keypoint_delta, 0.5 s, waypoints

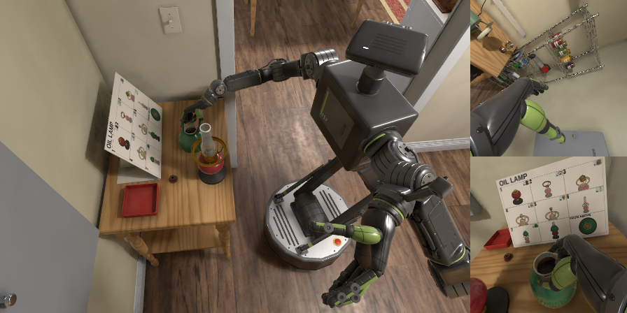R -218 1104 873, -12 65 -75, -99 0 16, 33, tips 15 14 124, 16 81 125, 6 44 69, -10 40 61, -21 40 55. L 138 516 130, -98 -3 -20, -18 -38 91, 96, tips 15 12 123, 21 -106 124, 4 -106 125, -13 -107 122, -28 -104 102. Base. Camera 1195, -1 84 55, 100 2 0

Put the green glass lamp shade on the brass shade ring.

R499464499485499503514499498t501522497i502479497m500500495r500501497l500501497 L499500500501500500501500500 B500500500
